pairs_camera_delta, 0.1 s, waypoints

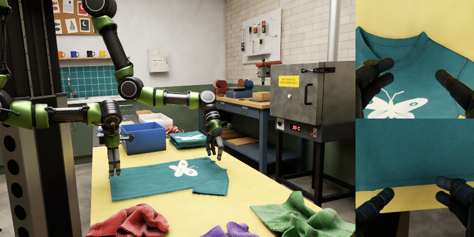R -244 192 1022, 4 99 16, 29 15 -95, 56, tips 0 -37 146, 12 36 147, -12 36 147. L 162 154 1144, 5 99 16, 29 14 -95, 56, tips 0 37 146, 12 -36 147, -12 -36 147. Base. Camera 1227, -4 -98 -17

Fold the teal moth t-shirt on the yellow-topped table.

R: position x=+6 y=+9 z=-24 rotation rx=-3.3 ry=+1.7 rz=-0.9 grip=-1 thumb thumb_x=+0 thumb_y=-1 thumb_z=+0 index index_x=+0 index_y=+0 index_z=+0 middle middle_x=+0 middle_y=+0 middle_z=+0 | L: position x=+6 y=+10 z=-31 rotation rx=+0.6 ry=-0.2 rz=+0.1 grip=+1 thumb thumb_x=+0 thumb_y=+0 thumb_z=+0 index index_x=+0 index_y=-1 index_z=+0 middle middle_x=+0 middle_y=-1 middle_z=+0 | base forward=+0 left=+0 turn_left=+0.0
